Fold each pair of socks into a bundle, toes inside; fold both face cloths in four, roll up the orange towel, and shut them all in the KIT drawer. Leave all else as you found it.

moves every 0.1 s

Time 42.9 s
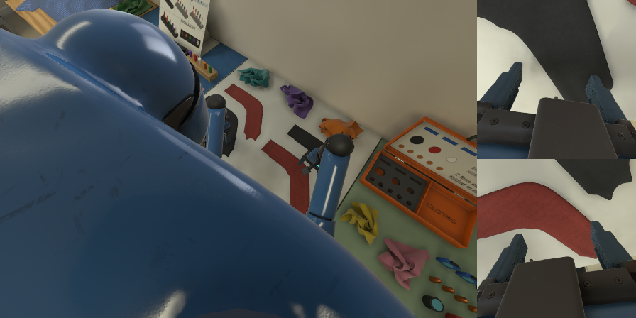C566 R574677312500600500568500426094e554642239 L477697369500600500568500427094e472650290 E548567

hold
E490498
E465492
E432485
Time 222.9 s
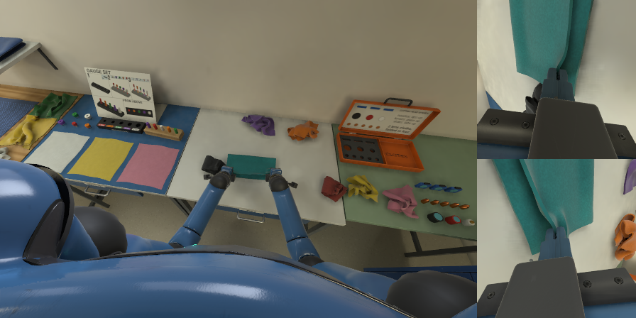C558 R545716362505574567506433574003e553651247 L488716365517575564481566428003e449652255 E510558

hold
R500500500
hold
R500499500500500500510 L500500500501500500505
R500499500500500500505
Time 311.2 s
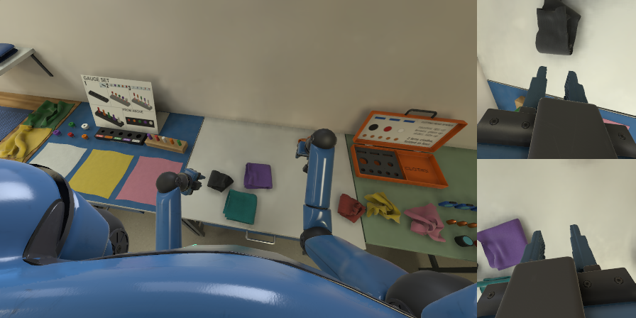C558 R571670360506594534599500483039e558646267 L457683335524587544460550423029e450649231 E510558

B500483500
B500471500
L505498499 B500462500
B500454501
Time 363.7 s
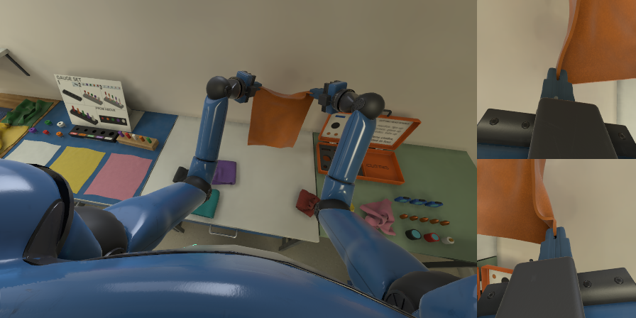C558 R570611395469544584485410541003e570635286 L518611404558544569472590466003e465635304 E510558

hold
L500500499
R500501499 L500501499
R500503498 L499502498
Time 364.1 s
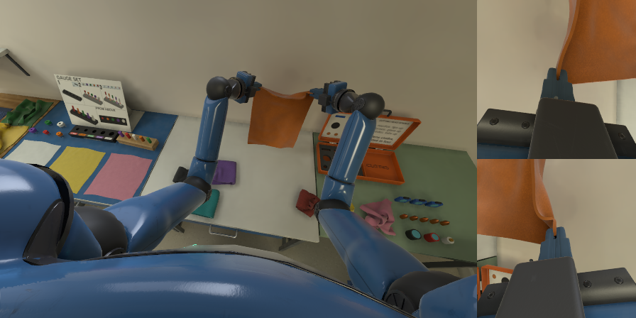C558 R570611395469544584485410541003e570635286 L518611404558544569472590466003e465635304 E510558

R500504497 L498504497500500501500
R501505496499499499500 L498505496
R501506495 L498507495
R500508493499500500500 L497508495
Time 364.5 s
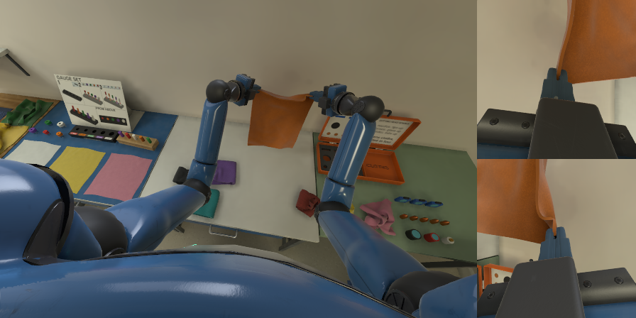C558 R570614394469545584484411542003e570636284 L517614403557544569471590466003e464637302 E510558

R500510492 L497509494499500501500
R501511492499500499500 L497511492
R501512491 L496512491499500501500
R500513490498500499500 L496513490499500501500
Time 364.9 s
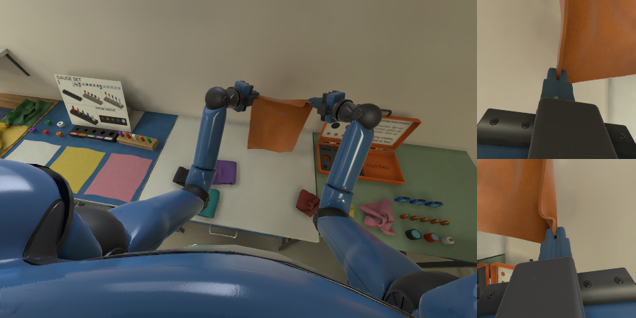C558 R570619390469546583484411543003e569639280 L516618400557546568471589465003e463639298 E510558

R499514489 L497515489499500501500
R498515487498500499500 L498516488499500501500
R498517485497500499500 L497517486498500502500
R497518484497500499500 L497517484497500502500
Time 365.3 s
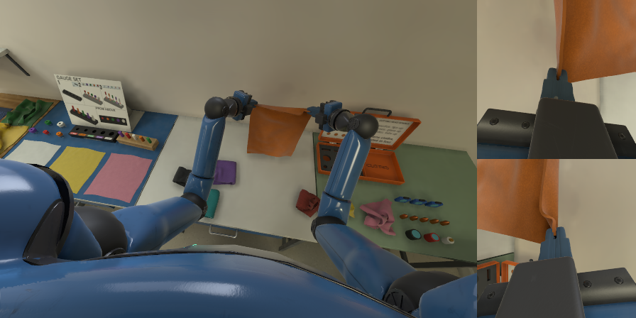C558 R569626385470549582483413546003e567643274 L514626394556548567469588463003e461643292 E510558

R497519483497500499500 L497518482497501502500
R497519481497500499500 L497520481498501503500
R497520480497500499500 L496520480498500503500
R496521480497500499500 L496521479497500502500
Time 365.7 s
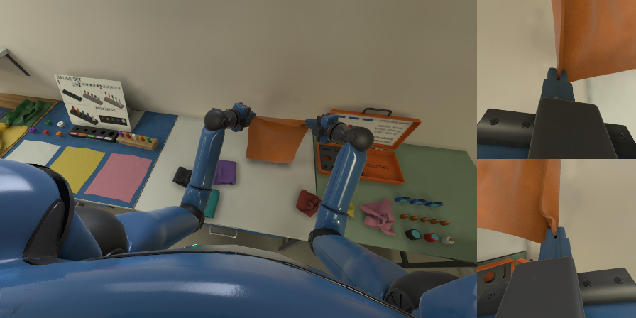C558 R568634376471553580482415550003e564646266 L513634386554553565466585460003e459646284 E510558

R496521479496500498500 L496521479497500502500
R496520479496499498500 L496521480497500503500
R496521480496499499500 L497521480497500503500
R497522480495500499500 L497522480496500503500
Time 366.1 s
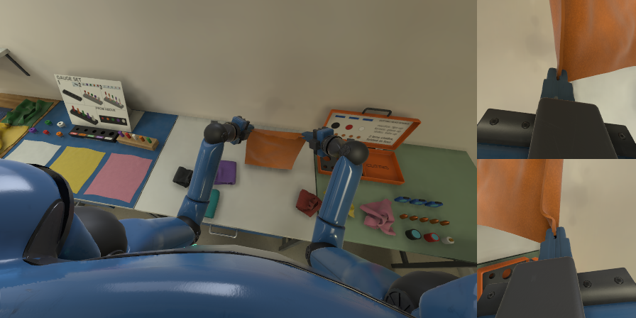C558 R566644367471558577480418554003e561649257 L512644377552558563463582456003e456649275 E510558

R497522480495500498500 L496521480496500503500
R496522480495500498500 L496521480496500503500
R496521480495500498500 L496522480496500504500
R496521480495500498500 L496521480496500504500
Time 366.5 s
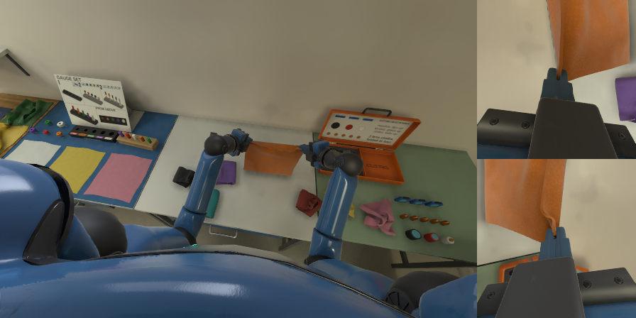C558 R565654359473564572478423560003e558651248 L510654368549564559459577451003e453651267 E510558

R497520481496500498500 L497520481497500503500
R498512488 L498512489498500502500
R499504496499500500500
L500500500
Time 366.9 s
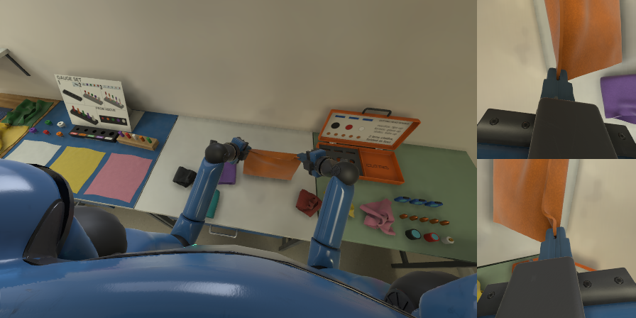C558 R564659353474567570477425562003e557652243 L509659363548567557457574449003e452652263 E510558

hold
L500500500
hold
R501499499
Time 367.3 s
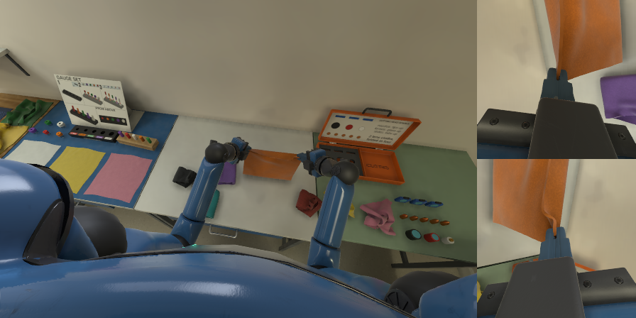C558 R564659353474567570477426563003e557652242 L509659363547567557457574449003e452652262 E510558

hold
R500499500
hold
hold
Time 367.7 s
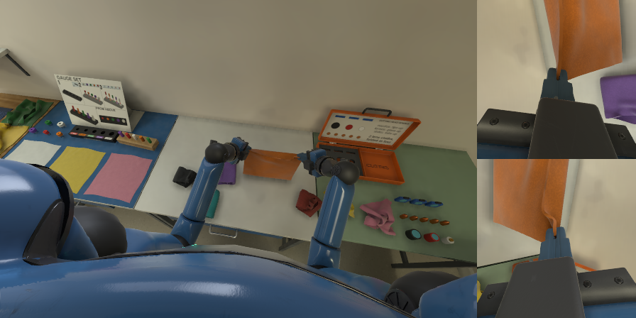C558 R564659353474567570477426563003e557652243 L509659363548567557457574449003e452652262 E510558

hold
R499509491498500499500 L498509491498500501500
R497518482496500498500 L497518482497500502500
R496521478495500498500 L496521478496500503500
